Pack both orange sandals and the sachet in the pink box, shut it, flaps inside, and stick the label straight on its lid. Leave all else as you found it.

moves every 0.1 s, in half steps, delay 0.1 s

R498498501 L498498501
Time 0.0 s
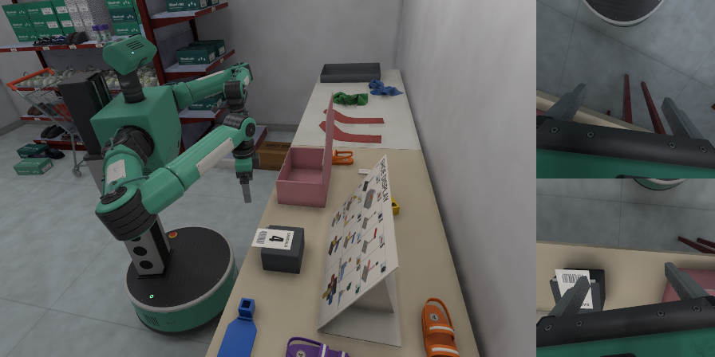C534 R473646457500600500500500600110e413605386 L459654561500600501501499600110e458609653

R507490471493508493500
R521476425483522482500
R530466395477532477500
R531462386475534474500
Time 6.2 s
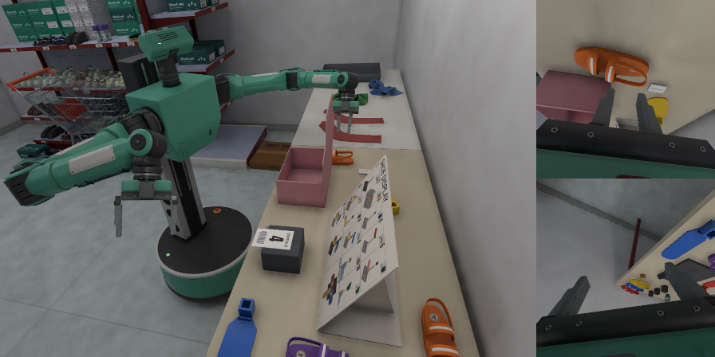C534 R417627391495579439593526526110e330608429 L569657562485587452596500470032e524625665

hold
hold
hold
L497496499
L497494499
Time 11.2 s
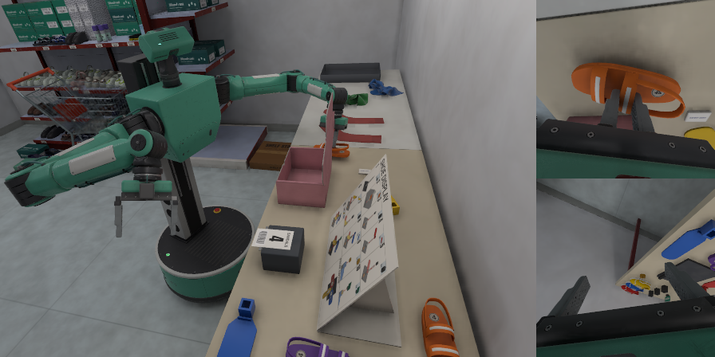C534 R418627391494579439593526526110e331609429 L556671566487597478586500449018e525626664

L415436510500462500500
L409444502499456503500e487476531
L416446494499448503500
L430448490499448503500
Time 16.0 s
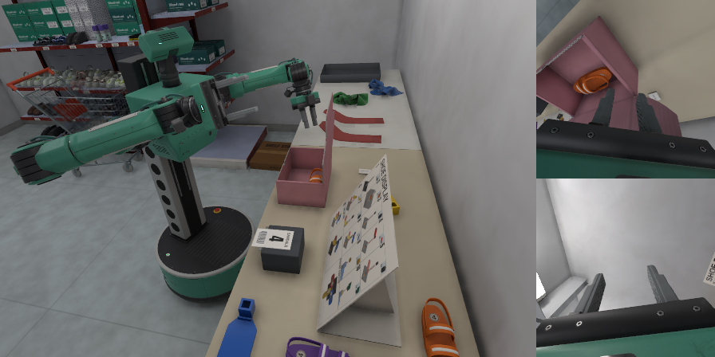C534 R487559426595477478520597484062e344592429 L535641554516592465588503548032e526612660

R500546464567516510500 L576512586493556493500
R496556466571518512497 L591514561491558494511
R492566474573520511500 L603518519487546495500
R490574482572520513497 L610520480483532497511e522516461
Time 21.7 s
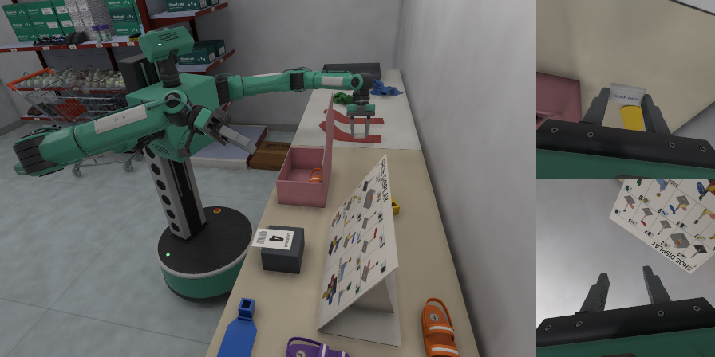C534 R484587416582534454513568572050e348587430 L584659555494594467598500481047e530620646

R456512489516496516500 L403474571511500498500e476488589
R456514489515496519503e492500503 L400476563511502498500e474490576
R461518486515494519500e485504503 L397480541512502499500e479488554
R461518486517494518503e485504503 L392482516514502500500
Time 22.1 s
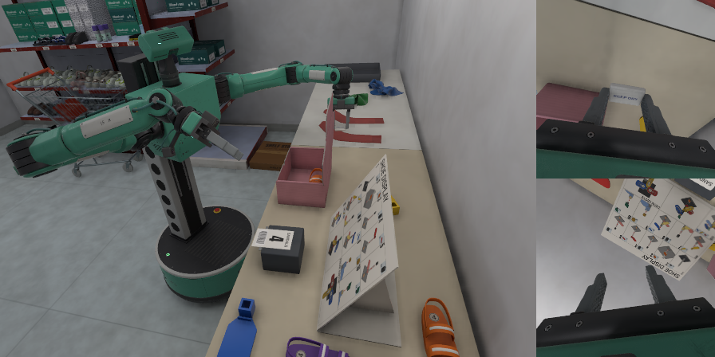C534 R475591414578549461502560580058e343588430 L564654569496596474598499480047e525617664

R459516487517496518500 L391482483516504499500
R458516488517496518503 L396484455515504497500
R458516488515496519500 L411490430516504499500
R459516489515494519500 L426492417514504500500
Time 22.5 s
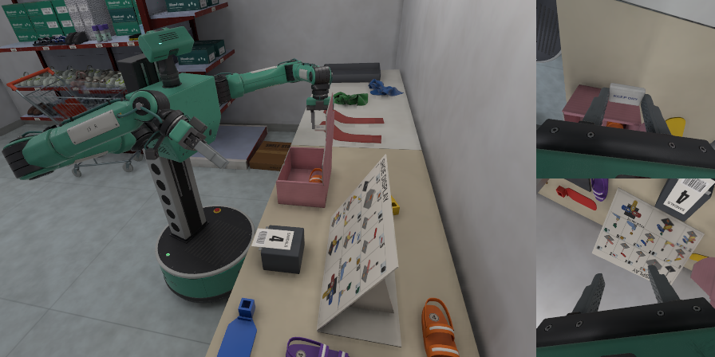C534 R467595411572563471492549587064e339589431 L542651564498599484598499478047e525614665

R459516489517494518500 L447494405513504498500e528480389
R459516489517496518505 L463500397513504498500e523478378
R457514491515496519500 L475512396513504498500
R459514489515494519503 L483532405512504497500
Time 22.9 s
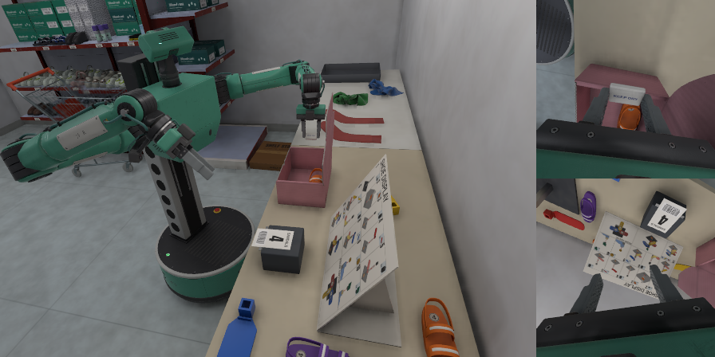C534 R458598408564575482482537591069e337591431 L532651543499600495597500476047e530610642

R459514489515494519500 L490566439
R458514492515496519503 L495596475502502499500
R458510495515496519500 L501612497e502552492
R459510494515496519500 L499610503e500546500
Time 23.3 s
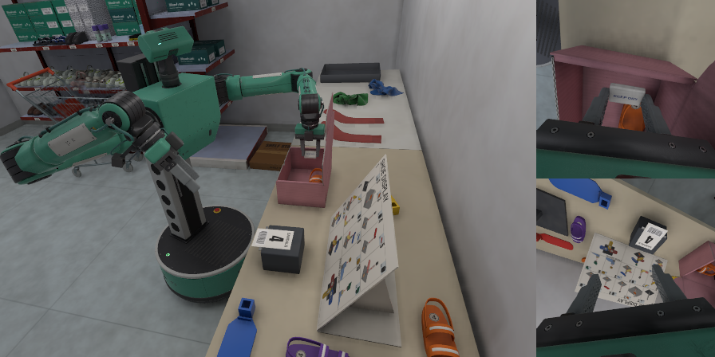C534 R449602405553585494475523594075e337591431 L530667531500600500596500474047e531615625

R459514489517496518500 L499582503e499538496
R459514489517494518505 L499550503
R457512491515494519500 L499526503
R459510494514496517500e507490500 L499514503500500500512
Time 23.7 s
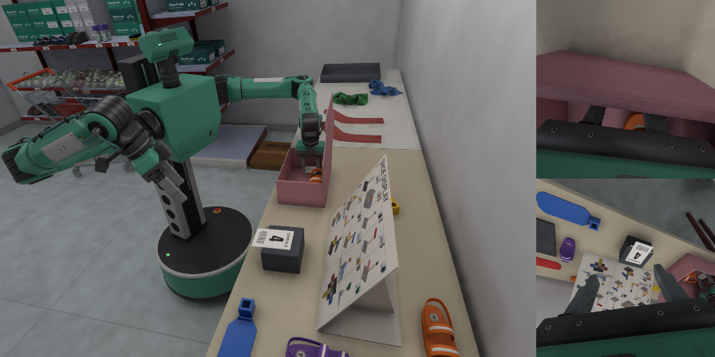C534 R440605403542591507469507595080e337592431 L530683531500600500596500474047e531623625

R474506498508498512500 L499506503
hold
R499498503500500500500
L499488503
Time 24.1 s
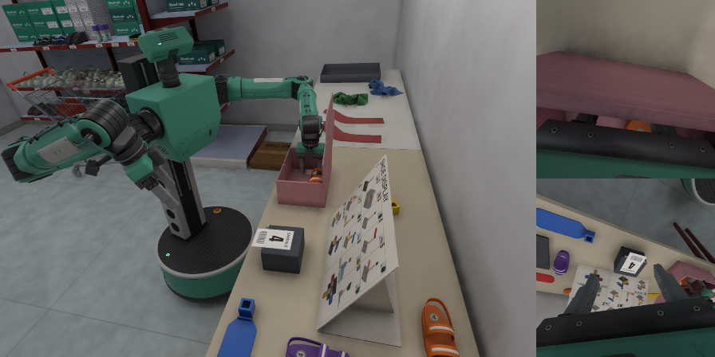C534 R436606402535593512467500594080e338591431 L530684531500600500596500474059e531624625

L499444503
L499394503
L499370503
L497370507500500500494e498436497
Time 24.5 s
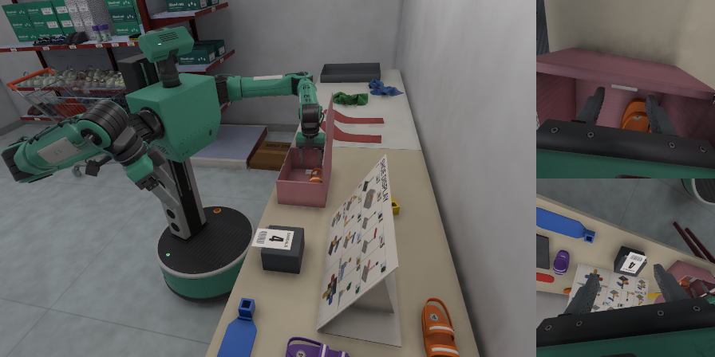C534 R436606402536593512467500594080e338591431 L530669531500600500596500474059e531619625

L498380528
L496392558500500500492
L495410588
L493424607500500500491
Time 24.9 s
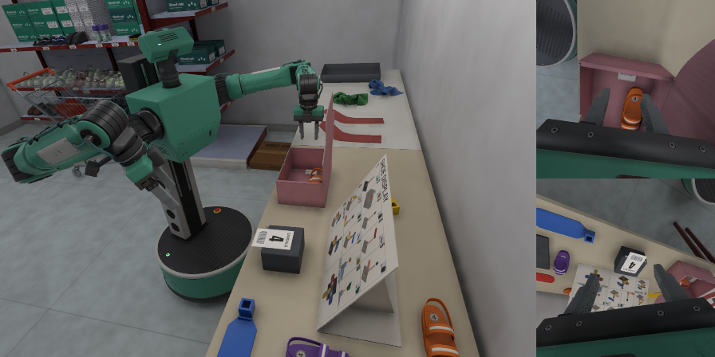C534 R436606401536593512467500594080e338591431 L529645539500600500596500474045e531607630

L492432615
L491438608e480474594
L495462567e484474557
L497486524
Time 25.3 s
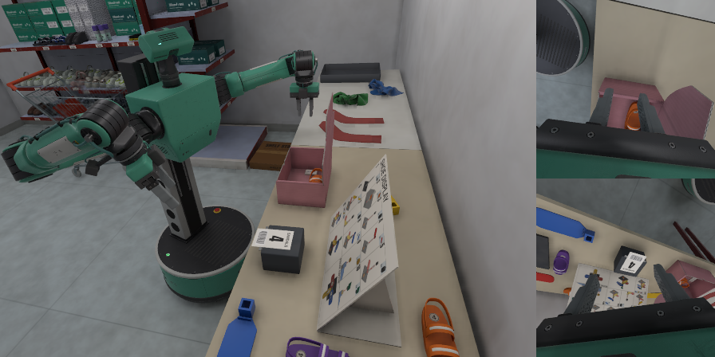C534 R436606402536593512467500594080e338591431 L528631561500600499596499474036e528602650

hold
hold
hold
hold
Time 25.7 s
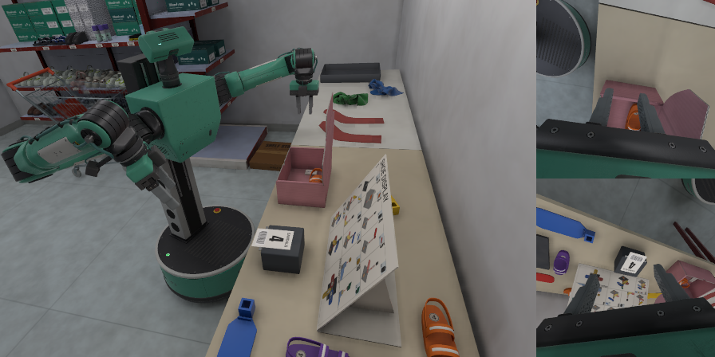C534 R436606402536593512467500594080e338591431 L528631562500600500596500474036e527600653

R498496504 L498500504
R497496507
L501500504
hold
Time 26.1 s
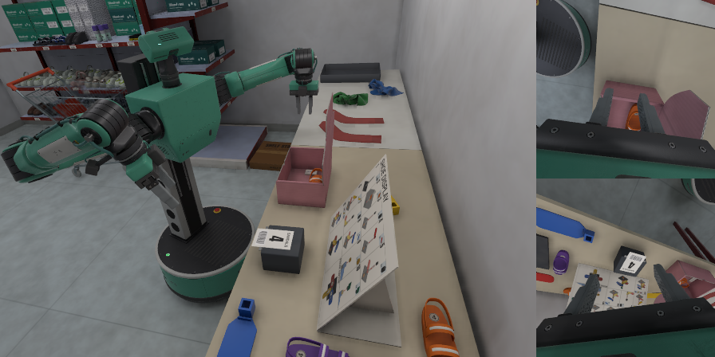C534 R436606402536593512467500594080e338591431 L528631562500600500596500474036e527600653

hold
hold
B500499501
B501494505
B502487512
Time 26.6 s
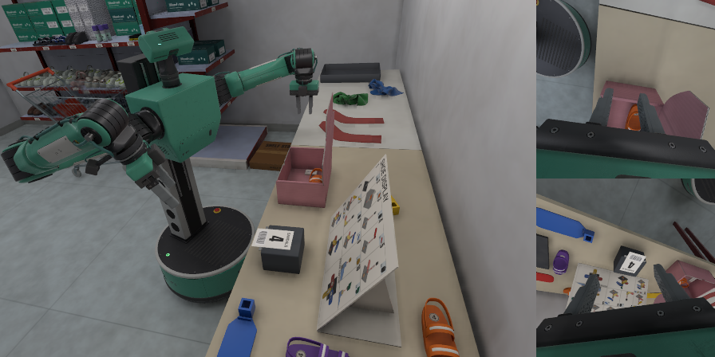C534 R436606402536593512467500594080e337591431 L528631563500600500597500474036e527600653

B504478519
B506470525
B507463532
B508457538
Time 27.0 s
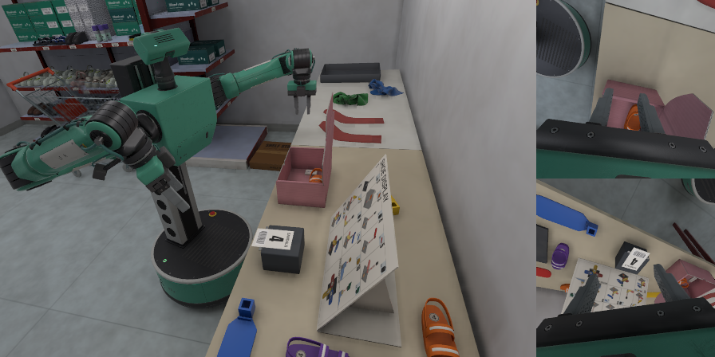C534 R444606396535593514461500592080e342591420 L526631562500600500598500480036e520600652

B510450544
B511445549
B512440553
B514436556
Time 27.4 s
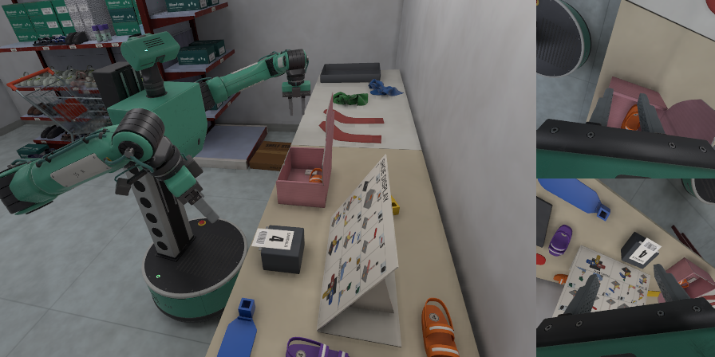C534 R461606385532593519449500586080e357591397 L520631561500600500600500494036e503600650

B515433559
B515432561
B515431562
B515430562
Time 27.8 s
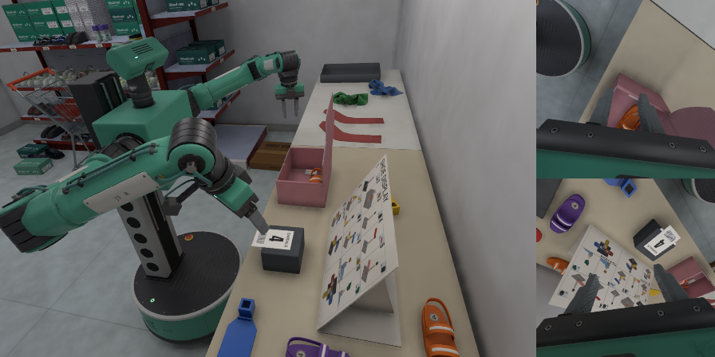C534 R486606374528593525434500576080e381591368 L512631557500600500599500511036e480600642

B515430562
B515432560
B514435558
R498496504 B513438555
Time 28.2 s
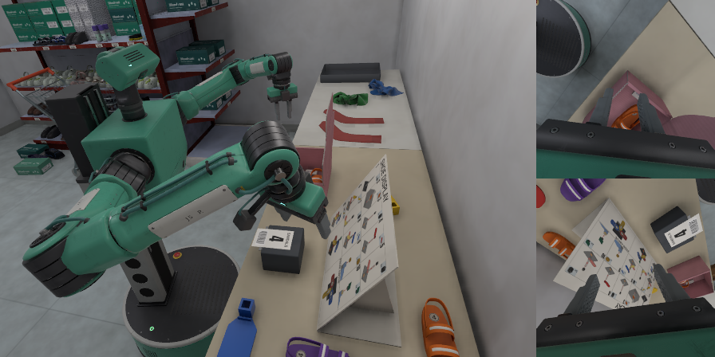C534 R513606367524593529422500562080e411591342 L506631552500600500596500529036e459600630

B512442551
B511448546
B509454541
B508460536
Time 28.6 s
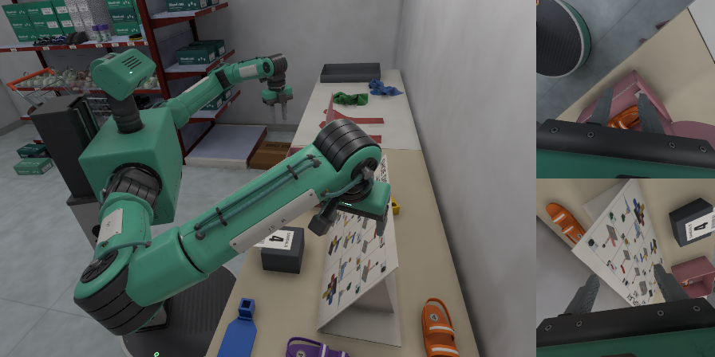C534 R536606366519593533413500550080e440591325 L501631548500600500590500543036e442600617

B506466530
B505474523
B503482516
B502490509
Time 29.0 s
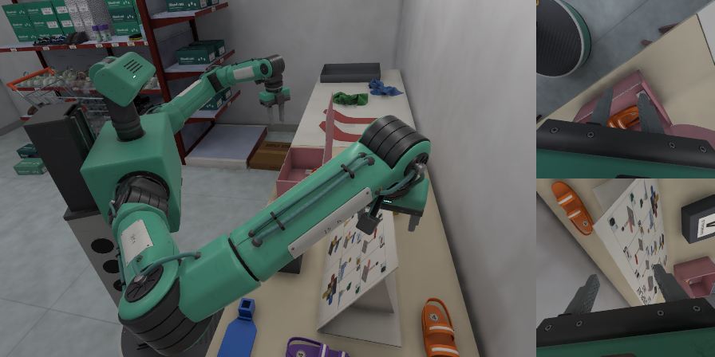C534 R548606367516593534410500543080e458591317 L499631545500600500586500550036e433600608

hold
hold
hold
hold
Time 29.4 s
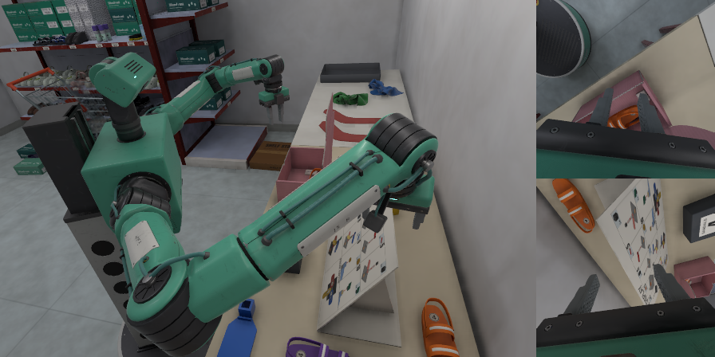C534 R550606368516593534409500542080e461591316 L498631545500600500586500551036e432600607

hold
R538506481496494501500
R577516464492488503500
R595528459491486504500
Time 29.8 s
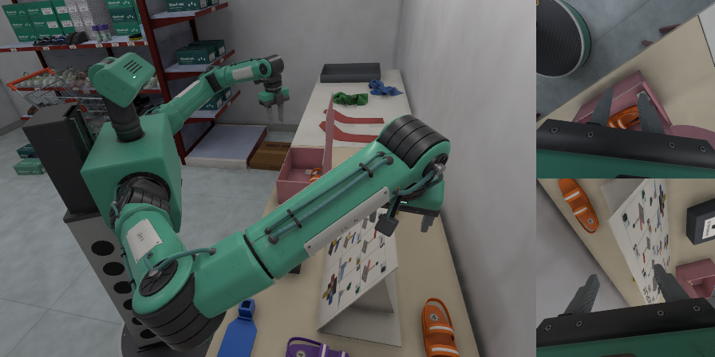C534 R555607364514593533408500539080e463590318 L498631545500600500586500551036e432600607

R590536458491484504500
R573552457491486501500e563494556
R553572464494490499500
R532588468497494499500
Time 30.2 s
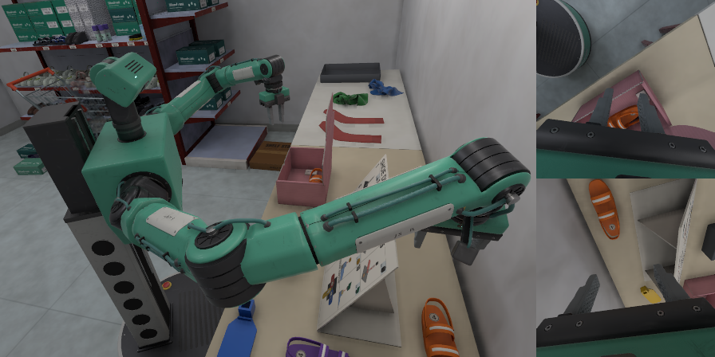C534 R573617356508595529404499529080e477587330 L499631545500600500586500551036e432600607

R515600473499494498500
R506602477501494497500e504540488
R501600480502496499500e503536491
R501598480500496500500e504538495
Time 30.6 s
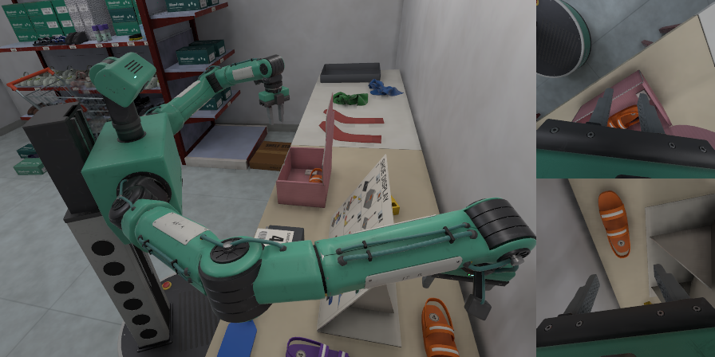C534 R577638350507595530403500525080e480595329 L499631545500600500586500551036e432600607

R500592483500496500500e509536499
R499558488
hold
hold
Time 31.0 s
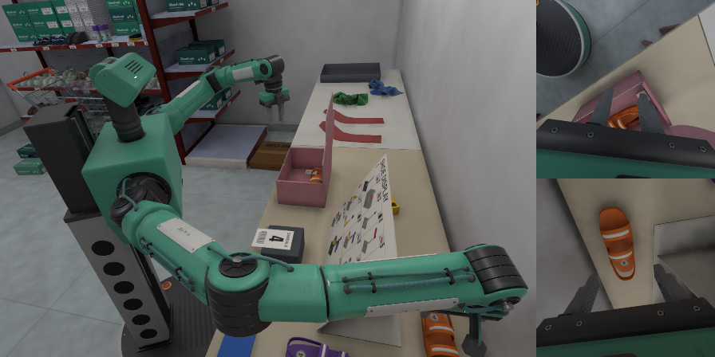C534 R578655347506595530403499523080e481602328 L499631545500600500586500551036e432600607

R497494502
hold
hold
R499498503
R499498503
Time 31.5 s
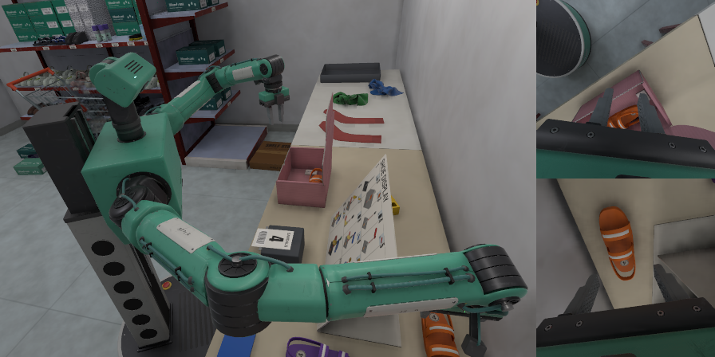C534 R578654347507595530403500523080e480602328 L499631545500600500586500551036e432600607

hold
hold
R506536498508498497500
R512576499512496497500
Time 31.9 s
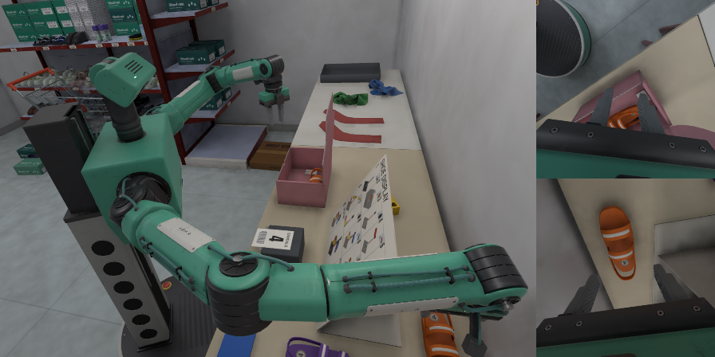C534 R578655347507595531403500522080e481602328 L498631545500600500586500551036e432600607

R512594506511496498500
R509580516506498498500e520534515
R504558519e515520514
R500538517
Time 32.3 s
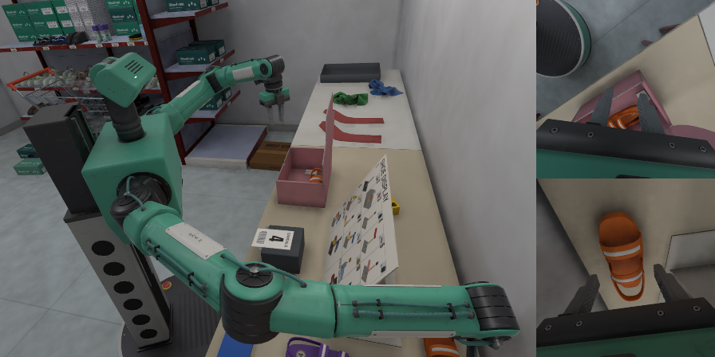C534 R581674349507592537402499520080e484610330 L499631545500600500586500551036e432600607

R499522513
R500514507499500498460
R498504504502500499460
R497498502500500500460
